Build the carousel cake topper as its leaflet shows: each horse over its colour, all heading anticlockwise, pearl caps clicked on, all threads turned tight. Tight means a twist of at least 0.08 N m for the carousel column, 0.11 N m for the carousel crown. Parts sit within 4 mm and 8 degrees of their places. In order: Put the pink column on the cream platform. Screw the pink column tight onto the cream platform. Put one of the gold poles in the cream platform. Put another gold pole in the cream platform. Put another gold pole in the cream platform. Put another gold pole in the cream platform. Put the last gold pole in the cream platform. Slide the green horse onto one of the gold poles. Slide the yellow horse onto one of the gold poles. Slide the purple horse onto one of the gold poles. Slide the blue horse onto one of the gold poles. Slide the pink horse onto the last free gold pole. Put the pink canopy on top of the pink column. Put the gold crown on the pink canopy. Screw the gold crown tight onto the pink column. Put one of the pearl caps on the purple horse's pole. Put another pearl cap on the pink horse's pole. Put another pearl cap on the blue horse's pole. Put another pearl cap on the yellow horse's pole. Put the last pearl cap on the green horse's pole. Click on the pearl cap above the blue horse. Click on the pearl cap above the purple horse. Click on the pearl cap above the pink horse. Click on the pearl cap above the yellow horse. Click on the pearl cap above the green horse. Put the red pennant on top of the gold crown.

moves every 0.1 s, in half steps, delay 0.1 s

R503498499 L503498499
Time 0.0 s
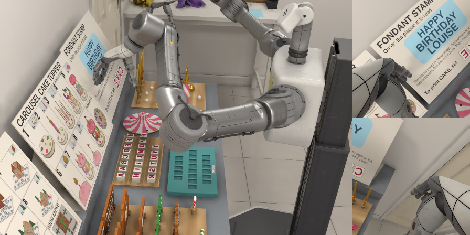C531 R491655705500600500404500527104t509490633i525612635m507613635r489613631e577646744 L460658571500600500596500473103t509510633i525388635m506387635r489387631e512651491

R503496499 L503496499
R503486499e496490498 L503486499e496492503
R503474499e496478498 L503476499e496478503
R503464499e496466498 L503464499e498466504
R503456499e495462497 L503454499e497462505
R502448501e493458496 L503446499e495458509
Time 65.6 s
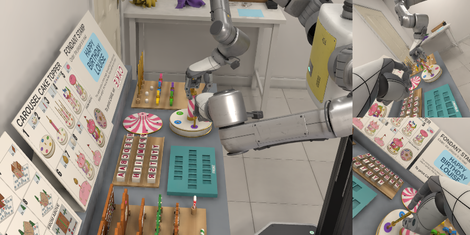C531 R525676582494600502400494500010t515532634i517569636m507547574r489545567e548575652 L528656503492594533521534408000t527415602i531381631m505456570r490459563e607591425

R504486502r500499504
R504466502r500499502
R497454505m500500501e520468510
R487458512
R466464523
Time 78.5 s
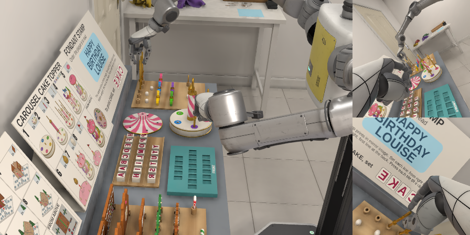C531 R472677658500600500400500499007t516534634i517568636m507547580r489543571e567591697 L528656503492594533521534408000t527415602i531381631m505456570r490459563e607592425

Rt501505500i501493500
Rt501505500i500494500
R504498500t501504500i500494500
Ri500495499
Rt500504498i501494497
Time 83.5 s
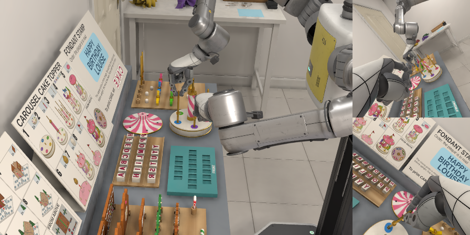C531 R510676589495600500400495500000t517541634i518558635m507549567r489547560e551576659 L528656503492594533521534408000t527415602i531381631m505456570r490459563e607591425

Rt500508497i501491497
Rt500503499i500497499
Rt500499500i500501500
hold
Rt500499500i500501500
Rt500499500
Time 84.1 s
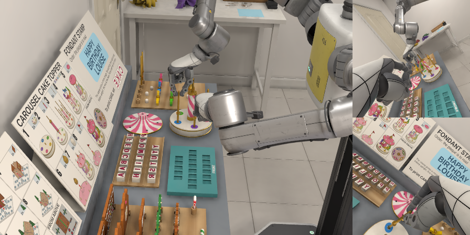C531 R510676589495600500400495500000t517538634i517560636m507549567r489547560e551576659 L528656503492594533521534408000t527415602i531381631m505456570r490459563e607591425

Rt500497500i500503500
Rt499493500i499508500m500499503r500498503
Rm500499505r500497507
Rt499496500m500499509r500497507
Rt500499500r500498507
hold
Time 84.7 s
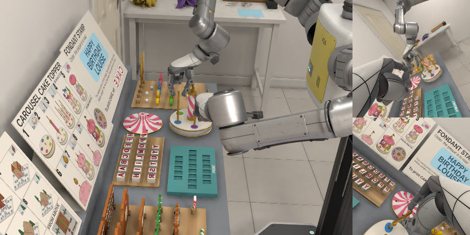C531 R510676589495600500400495500009t516532634i517569636m507547576r489543568e551576659 L528656503492594533521534408000t527415602i531381631m505456570r490459563e607591425

R501494503m499500502r500500503
R501474503m499500502e509482500
R502454505m500500502r500500501
R496442516m500500502r500500501
R487440538m500500502
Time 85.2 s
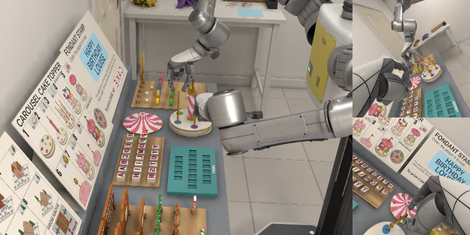C531 R510668590495600500400495500009t516532634i517569636m507547579r489543571e554571662 L528656503492594533521534408000t527415602i531381631m505456570r490459563e607592425

R470448572499500497500
R457458602
R448470620
R446478625499500497500e547512580
R446486625
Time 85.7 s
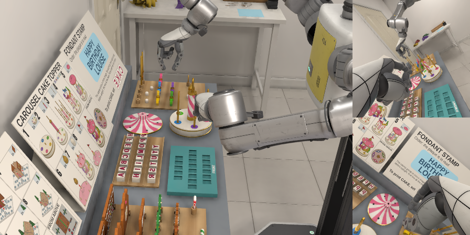C531 R498659614497600500400497500009t516532634i517569636m507547580r489543571e566570682 L528656503492594533521534408000t527415602i531381631m505456570r490459563e607592425

R446488623
R446494623
R446498625500500500500
R446508625
R446514623499500497500e511542532
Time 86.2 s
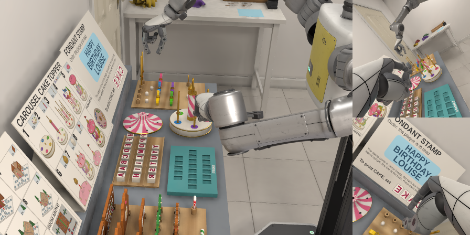C531 R484658645499600500400499500009t516532634i517569636m507547580r489543571e574578697 L528656503492594533521534408000t527415602i531381631m505456570r490459563e607591425

R451524614
R456534601
R469548574
R483554547
R494552521
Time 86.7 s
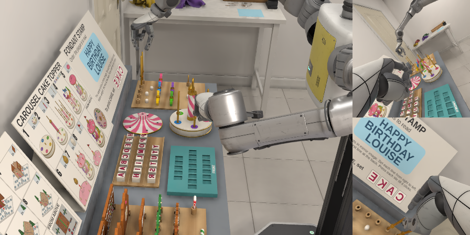C531 R473667667500600499400500499009t516532634i517569636m507547580r489543571e574587702 L528656503492594533521534408000t527415602i531381631m505456570r490459563e607591425

R499546506
R503536499
R504528497
R503516499
hold
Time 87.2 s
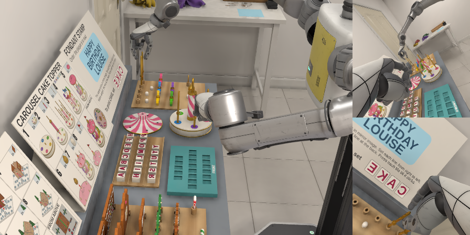C531 R473677669500600500400500499009t516532634i517569636m507547580r489543571e572593702 L528656503492594533521534408000t527415602i531381631m505456570r490459563e607591425

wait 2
R503496499t500503500i500495500
R504496497t501504500i501494500
R504496497t501504500i501493499
Rt501504500i501493499
Rt500503500i500495500
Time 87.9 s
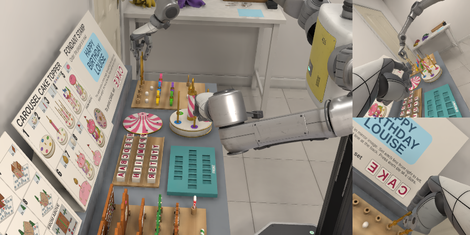C531 R473677668500600500400500500002t516536634i518562635m507547580r489543571e572593702 L528656503492594533521534408000t527415602i531381631m505456570r490459563e607591425

Rt500503500i500496500
Rt500504500i500496500
Rt500501499i500498499
Rt500505498i501494497m500500498r500500498
Rt501507498i502492497m500500496r500500497
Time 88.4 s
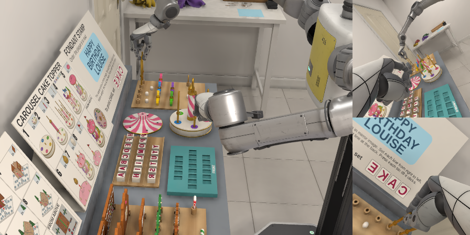C531 R473677668500600500400500500000t516538634i518558636m507547580r489543571e572593702 L528656503492594533521534408000t527415602i531381631m505456570r490459563e607591425

Rt500508498r500500497
Rt500508498i501493498m500500497r500500497
Rt501508497i501492497m500500497r500500497
Rt501508497m500500497r500500497
Rt500505499i500495499m500500497r500500497
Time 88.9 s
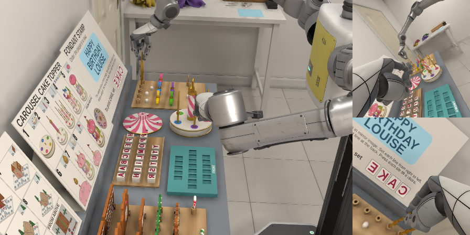C531 R473677668500600500400500500000t517539634i518557635m507547575r489543566e572593702 L528656503492594533521534408000t527415602i531381631m505456570r490459563e607591425

Ri500496499m500500497r500501497
Rm500501498
Rr500502500
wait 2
Rt500503499i500498499r500499500
Rt500499500i500499500r500499499
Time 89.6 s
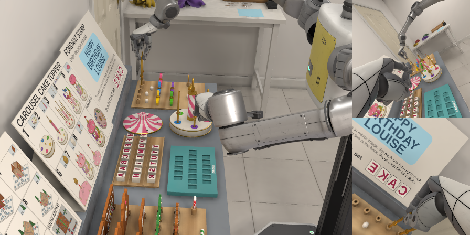C531 R473677668500600500400500500000t517538634i518558636m507548571r489545564e572593702 L528656503492594533521534408000t527415602i531381631m505456570r490459563e607591425

Ri500501500
Rt500499500
Rt500499500i500501500
Rt500499500i500502500
Rt499496500i499505500r500500501
Rt499494500i499510500m500499504r500499504
Rt499496500m500499505r500499506
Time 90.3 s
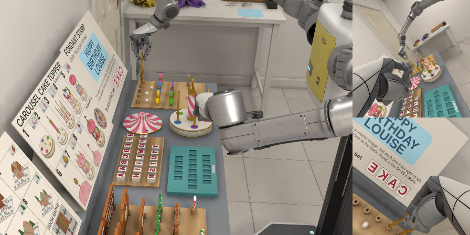C531 R473677668500600500400500500004t516534634i517561636m507548571r489544563e572593702 L528656503492594533521534408000t527415602i531381631m505456570r490459563e607591425

Rm500501504r500499506
Rt500501500m500500502r500500504
Rm500500502
Rm500500502r500500501
Rm500500502r500500501
